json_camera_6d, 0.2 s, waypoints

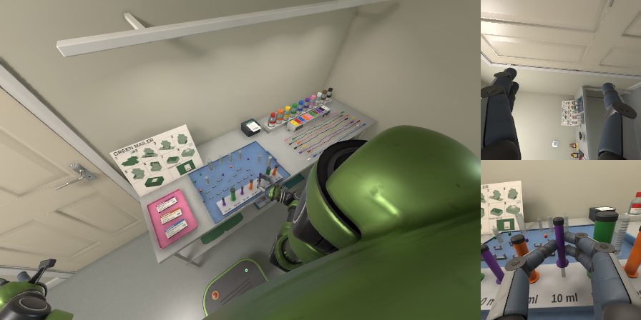R 118 105 940, -56 -64 53, 83 -44 34, 7, tips 0 -12 144, 12 11 146, -12 11 146. L -643 297 416, -92 -30 24, 0 62 78, 126, tips 0 75 145, 12 -74 147, -12 -74 147. Base. Head -33 52. Camera 899, 0 -62 -78
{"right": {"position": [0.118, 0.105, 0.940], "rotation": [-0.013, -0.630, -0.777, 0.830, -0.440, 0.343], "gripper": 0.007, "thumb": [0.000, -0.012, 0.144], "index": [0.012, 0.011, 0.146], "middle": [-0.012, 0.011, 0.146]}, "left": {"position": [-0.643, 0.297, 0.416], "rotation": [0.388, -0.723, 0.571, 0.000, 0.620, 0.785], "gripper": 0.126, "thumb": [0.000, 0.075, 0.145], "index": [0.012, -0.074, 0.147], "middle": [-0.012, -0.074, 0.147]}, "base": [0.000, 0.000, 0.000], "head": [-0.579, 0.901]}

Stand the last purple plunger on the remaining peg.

{"right": {"position": [0.118, 0.125, 0.965], "rotation": [-0.003, -0.622, -0.783, 0.831, -0.437, 0.345], "gripper": 0.000, "thumb": [0.000, 0.004, 0.137], "index": [0.012, -0.003, 0.140], "middle": [-0.012, -0.003, 0.140]}, "left": {"position": [-0.643, 0.297, 0.416], "rotation": [0.389, -0.718, 0.578, 0.005, 0.629, 0.778], "gripper": 0.126, "thumb": [0.000, 0.075, 0.145], "index": [0.012, -0.074, 0.147], "middle": [-0.012, -0.074, 0.147]}, "base": [0.000, 0.000, 0.000], "head": [-0.579, 0.901]}
